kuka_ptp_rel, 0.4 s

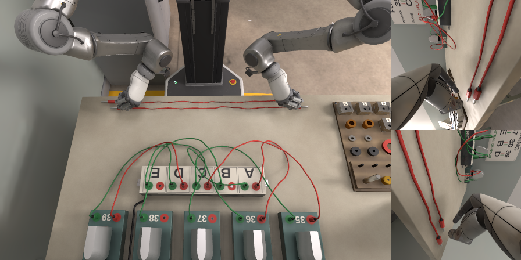R joints 70 37 -136 127 27 -116 114, 426 -307 48, 0 -82 -57, 100 0 -1, 8, tips 16 33 134, 17 67 136, 6 47 81, -11 43 72. L joints 64 45 -132 126 17 -116 107, 425 343 46, 0 82 -57, -100 -1 0, 9, tips 16 -33 135, 17 -68 136, 7 -47 80, -11 -43 72. Torso joints 829. Base. Camera 888 8 844, -40 -4 -92, -1 100 -4

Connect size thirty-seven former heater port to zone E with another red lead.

R: PTP_REL {A1 -0.06, A2 0.10, A3 -0.09, A4 -0.13, A5 -0.18, A6 0.15, A7 -0.06}
R: GRIP(8.0)
L: PTP_REL {A1 0.10, A2 -0.10, A3 0.27, A4 -0.27, A5 0.18, A6 0.19, A7 -0.28}
L: GRIP(9.0)
